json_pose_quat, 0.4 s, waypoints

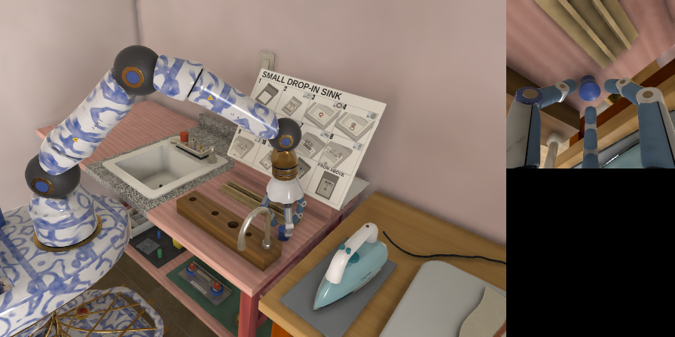R 420 -421 771, 7 -9 -99, 27 -96 11, 43, tips 0 -30 147, 25 15 146, -26 15 146. Base. Camera -183 -779 1340, 68 53 -51, 65 -76 6
{"arm": {"position": [0.420, -0.421, 0.771], "rotation": [0.049, 0.989, 0.137, 0.028], "gripper": 0.043, "thumb": [0.000, -0.030, 0.147], "index": [0.025, 0.015, 0.146], "middle": [-0.026, 0.015, 0.146]}, "base": [0.000, 0.000, 0.000]}

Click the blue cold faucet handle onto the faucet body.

{"arm": {"position": [0.420, -0.421, 0.757], "rotation": [0.050, 0.989, 0.137, 0.029], "gripper": 0.040, "thumb": [0.000, -0.027, 0.147], "index": [0.023, 0.014, 0.146], "middle": [-0.024, 0.014, 0.146]}}
